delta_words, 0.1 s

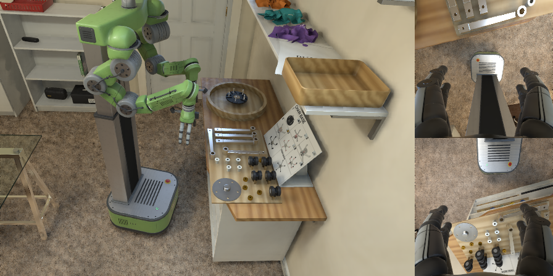R -34 955 1141, 0 100 0, 19 0 98, 126, tips 18 -74 147, 18 74 147, -18 74 147, -18 -74 147. L -30 954 1363, 0 100 0, -19 0 -98, 126, tips 18 74 147, 18 -74 147, -18 -74 147, -18 74 147. Base. Camera 1978, 5 65 76, 100 -7 0

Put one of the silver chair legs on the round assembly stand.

R up 1 tipaway 0 L away 1 tipaway 0 B502523465
